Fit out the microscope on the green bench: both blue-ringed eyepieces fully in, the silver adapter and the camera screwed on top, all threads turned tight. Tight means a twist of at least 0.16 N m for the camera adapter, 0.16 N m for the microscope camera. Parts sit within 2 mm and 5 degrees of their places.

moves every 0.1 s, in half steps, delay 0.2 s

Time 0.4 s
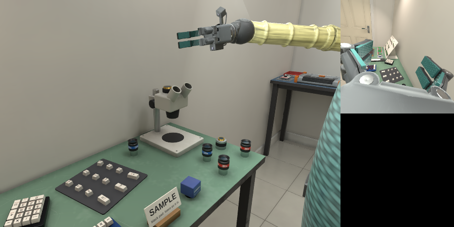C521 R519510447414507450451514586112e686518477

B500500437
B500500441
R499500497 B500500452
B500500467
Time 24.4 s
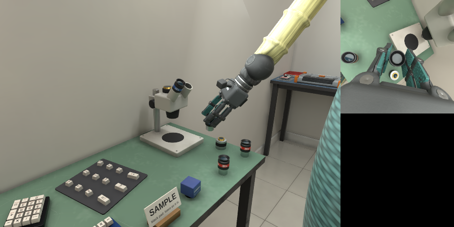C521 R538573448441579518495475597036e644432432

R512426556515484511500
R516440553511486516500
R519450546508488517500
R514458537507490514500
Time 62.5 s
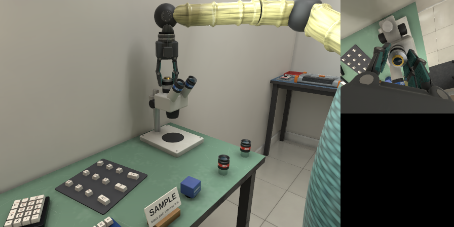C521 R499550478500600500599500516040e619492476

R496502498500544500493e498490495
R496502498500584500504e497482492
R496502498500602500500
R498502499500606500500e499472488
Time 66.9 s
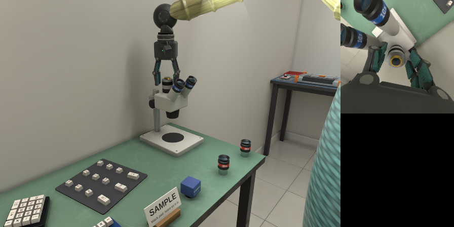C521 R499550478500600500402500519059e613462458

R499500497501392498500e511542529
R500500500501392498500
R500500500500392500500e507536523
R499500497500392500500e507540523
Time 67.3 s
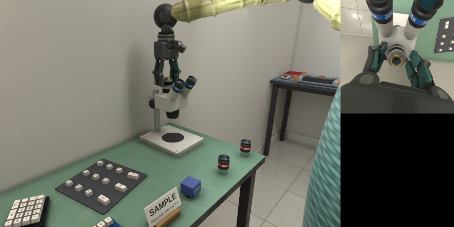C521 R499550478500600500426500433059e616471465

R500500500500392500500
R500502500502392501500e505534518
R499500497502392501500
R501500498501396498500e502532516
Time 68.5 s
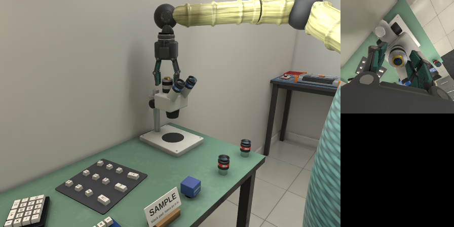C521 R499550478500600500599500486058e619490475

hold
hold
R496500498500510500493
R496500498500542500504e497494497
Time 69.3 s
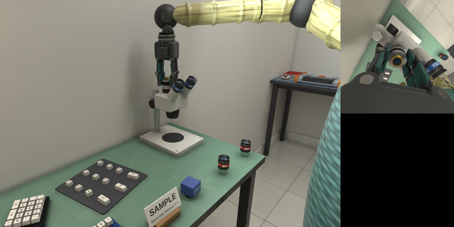C521 R499550478500600500589500454039e619488474

R496500498499606502500
R496498498499608502500e496470485
R496498498499610502500
R496498498499610502500e495468482
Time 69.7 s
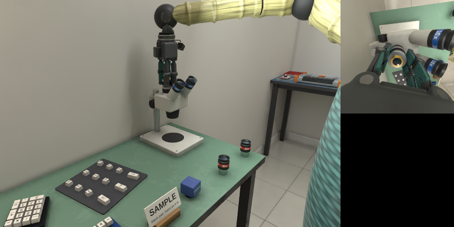C521 R499550478500600500541500409039e618482471

R496498498499612502500
R496498498499612502500e492466479
R496498498499610502500
R496498498499610502500e491464476
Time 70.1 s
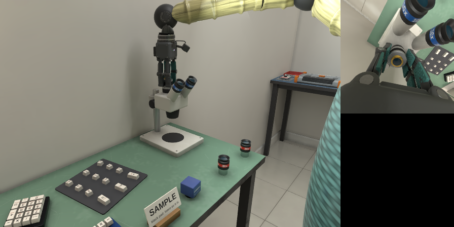C521 R499550478501600500453501412039e617475467

R496500498499610502500
R496500498498612504500e490462474
R496500498499612502500
R496500498499614502500e486458467
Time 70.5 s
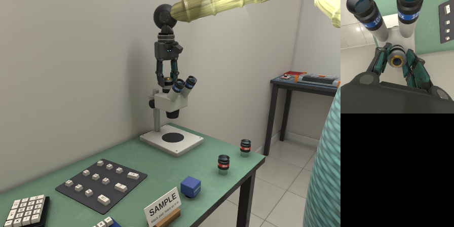C521 R499550478501600500403501474039e615467462

R496500498501616503500e485460465
R496500498501616503500
R496500498501616503500e478454455
R496500498501616503500
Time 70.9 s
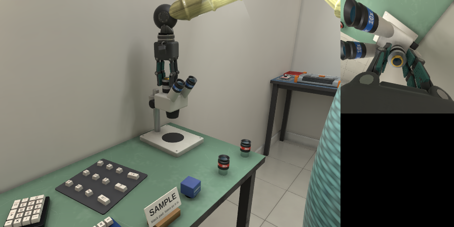C521 R499550478501600499417501555039e611458455

R496500498502600501500e477460454
R496500498502576501500
R496500498502550501500e480472462
hold
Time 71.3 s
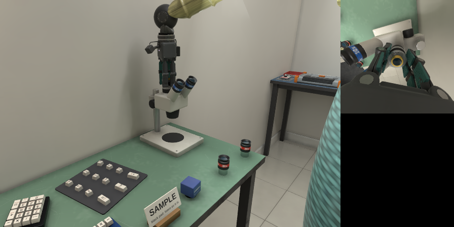C521 R499550478501600499478501598040e606450446

R496500498502510501500
hold
hold
R498500499500502500521
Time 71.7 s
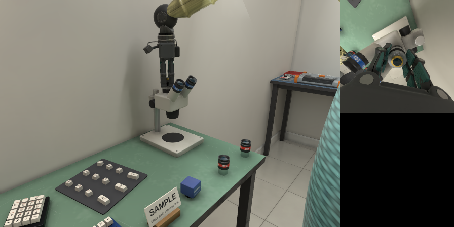C521 R499550478501600500493500600040e603446441

hold
hold
hold
hold
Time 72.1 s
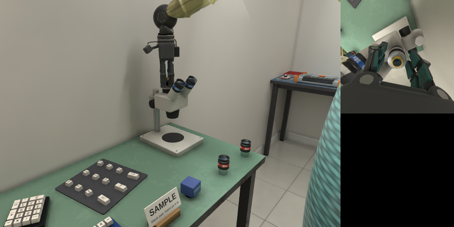C521 R499550478501600500493500600061e603446441

hold
R499492497e498492490
R499482497e494484480
R501460498500498500500e496476470
R501440498502490501500
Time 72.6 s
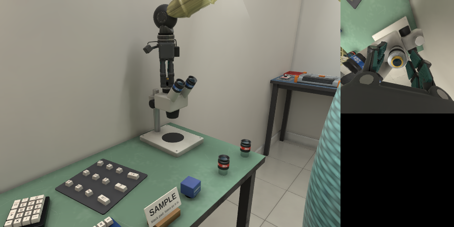C521 R499550478500600500494500600061e603445440

R503424484507470508500
R507424464514450513517e565464483
R512438444523438517500e581460479
R512458429529434519500e586458475
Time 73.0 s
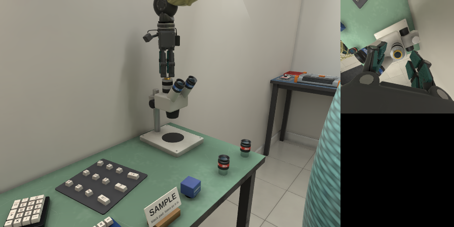C521 R499538477498600502484498599061e606440435

R512474424532434521500e583462471
R512482424535434520500e579466470
R515492423538432517500e570470466
R515498423542430514500e558470463
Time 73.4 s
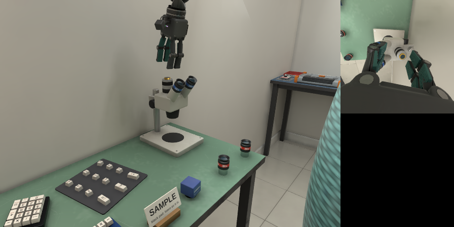C521 R501528463479596517442474577063e623431429

R513506422544430509500e543472458
R513514422547428503500e528474453
R515526423546426494500e514478458
R516532426545426487500e504484471
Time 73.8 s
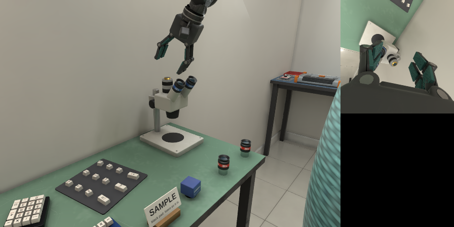C521 R504528447457585530418449527078e635424420

R514540430544428480500e501500503
R512544433541428477500e500520539
R513550438540428474500e490520537
R514554440540428474500e476510515
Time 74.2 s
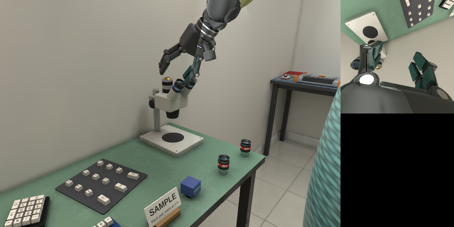C521 R507534430447579531417459462078e637421414

R511556441535428470500e465508509
R509556445531430466500e461512518
R510558454523434464500e460524535
R511558457519436462500e459536552
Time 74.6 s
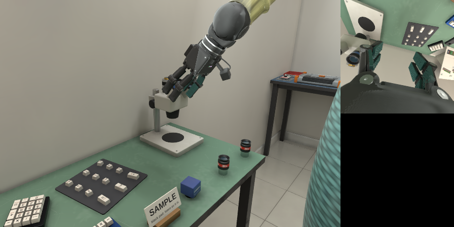C521 R510545417448581525447492416078e632423418

R511556457514436460500e455550567
R511558457510436458500e448560573
R510566458505434459500e437572577
R511572457503430460500e426570563
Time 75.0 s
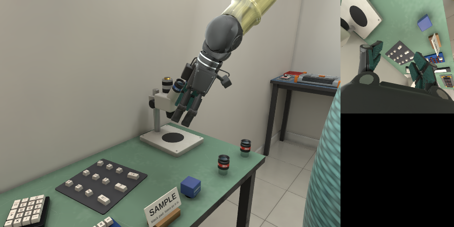C521 R512558407462591516494515401078e623430428

R510574458499432462500e420566547
R509574460498436466500e420568541
R506568468498446475500e431566537
R506560476497458483500
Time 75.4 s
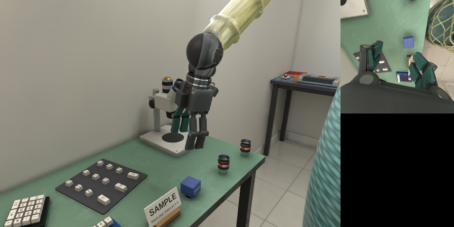C521 R515573398486599505547511413078e607444441

R504546486498470490500
R502534490499480497500
R502520496500488500500
R501510498500494500500
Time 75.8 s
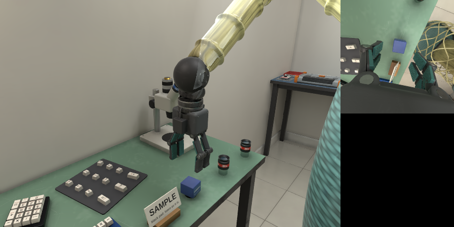C521 R516586393500600500574500433078e595456447

hold
hold
R500500500
hold
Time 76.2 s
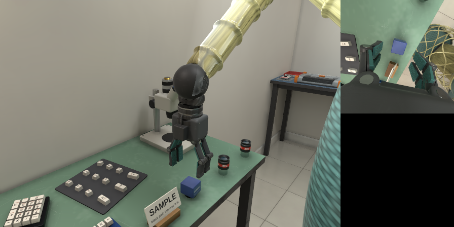C521 R516589392500600500578500438078e593458448

R500500500500500500490
R502504501
R504512502
R505530502500498500500
R508548501e479524508
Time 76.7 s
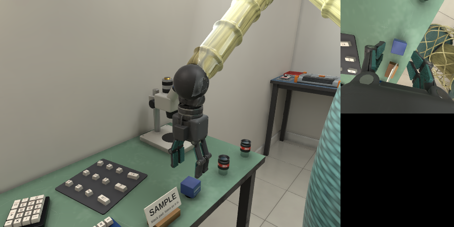C521 R516590392500600500578500438068e593458448

R506558501500496500500
R502558501500496500500
R500550500
R500538500
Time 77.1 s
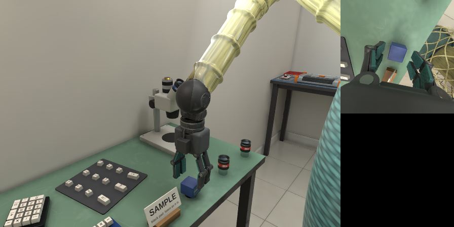C521 R518600393500600500580500439068e589463449

R500524500e487516505
R500512500e494510504
R500504500
hold
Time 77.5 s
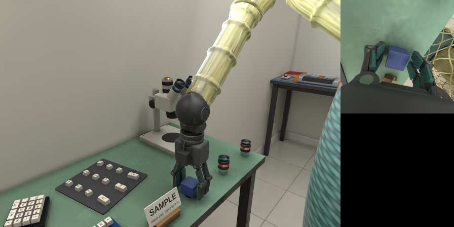C521 R518607393500600500580500440068e583467449

R500500500500500500462
R500500500
hold
hold
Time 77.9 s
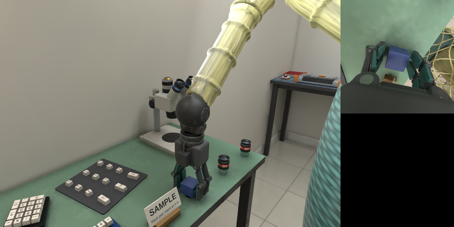C521 R518608393500600500580500440056e583467449

hold
hold
Re504508511
Re513530530
Re519552546
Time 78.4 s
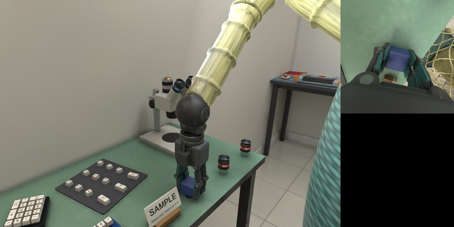C521 R518608393500600500580500440043e583467449

Re522560549
Re521560547
Re520562544
Re520566544
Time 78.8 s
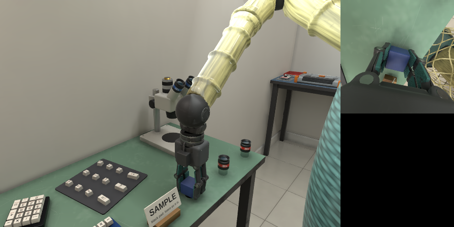C521 R518608393500600500580500440043e586476457

Re521568542
Re519568537
Re513550525
hold
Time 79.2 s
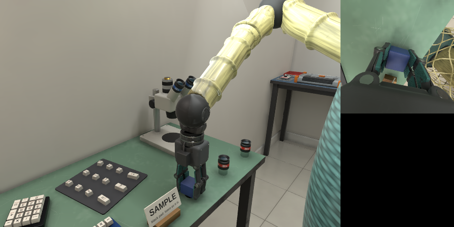C521 R518608393500600500580500440043e591490466

R500498500
hold
hold
hold
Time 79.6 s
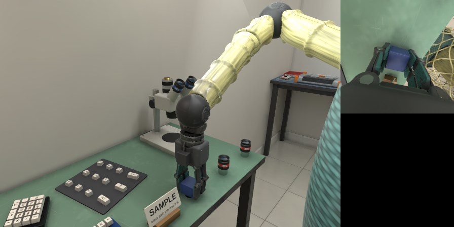C521 R518608393500600500580500440043e592497470

R498494499
R498484499
R500460500499498502500e516482498
R502438501501494503500e529470500
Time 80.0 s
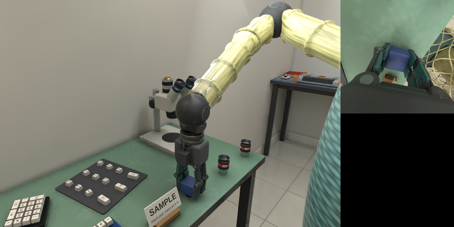C521 R517607393500600500580500440043e592496470

R500416511504484511500e547454499
R495404520508474517500e563448502
R495400531513468525500e576450501
R494404539518466532500e589452502
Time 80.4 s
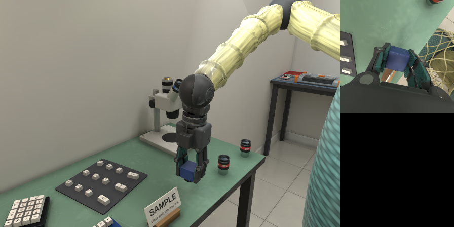C521 R517592395494600502585506447043e599490469

R492408542525462537500e591458501
R491410544530462535500e588464500
R490410546535460533500e586466495
R491410551540460529500e585468492
